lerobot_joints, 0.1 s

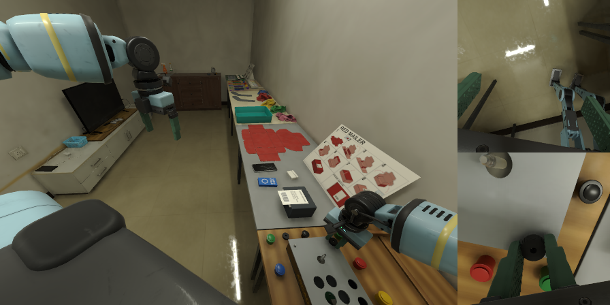R joints 95 29 -106 80 -94 68 -95, 525 -181 70, 0 0 -100, 53 85 0, 24. L joints -6 125 25 100 122 -85 22, 419 424 413, 0 0 -100, 0 -100 0, 110. Torso joints 489. Base. Camera 129 39 648, 72 37 -59, 45 -89 0
{"right_j1.pos": 95.3, "right_j2.pos": 29.1, "right_j3.pos": -106.4, "right_j4.pos": 79.6, "right_j5.pos": -94.4, "right_j6.pos": 68.1, "right_j7.pos": -95.2, "right_grip.pos": 22, "left_j1.pos": -6.1, "left_j2.pos": 125.2, "left_j3.pos": 25.0, "left_j4.pos": 99.5, "left_j5.pos": 122.2, "left_j6.pos": -85.1, "left_j7.pos": 22.2, "left_grip.pos": 100, "t1.pos": 488.9, "forward.pos": 0.0, "left.pos": 0.0, "turn_left.pos": 0.0}

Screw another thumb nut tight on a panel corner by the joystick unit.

{"right_j1.pos": 94.7, "right_j2.pos": 29.1, "right_j3.pos": -105.7, "right_j4.pos": 79.5, "right_j5.pos": -95.0, "right_j6.pos": 68.4, "right_j7.pos": -67.2, "right_grip.pos": 16, "left_j1.pos": -6.4, "left_j2.pos": 125.2, "left_j3.pos": 25.0, "left_j4.pos": 99.4, "left_j5.pos": 122.2, "left_j6.pos": -85.0, "left_j7.pos": 22.1, "left_grip.pos": 100, "t1.pos": 489.5, "forward.pos": -0.1, "left.pos": 0.1, "turn_left.pos": 0.0}
